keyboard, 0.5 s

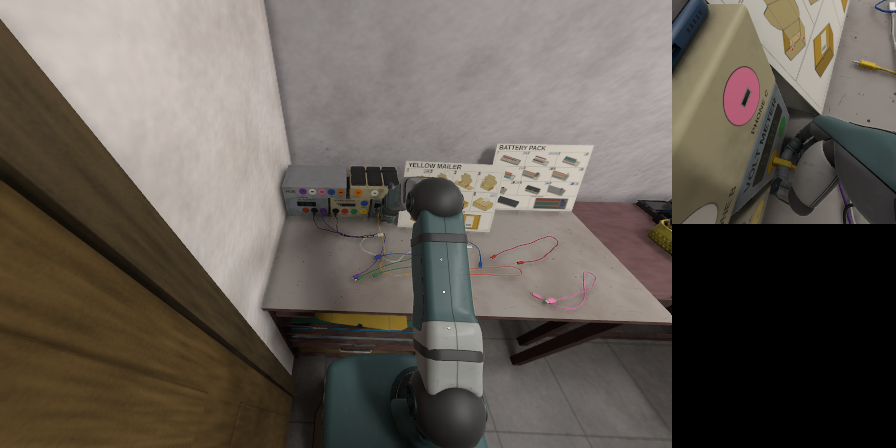R 183 724 724, -52 59 61, 72 69 -5, 0, tips 16 35 106, 19 56 108, 7 45 63. Base. Camera 757, 0 74 68, 100 0 0

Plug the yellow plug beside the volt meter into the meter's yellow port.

> d4 r3 s10 z8 thumb -5 -24 11 index -6 23 13
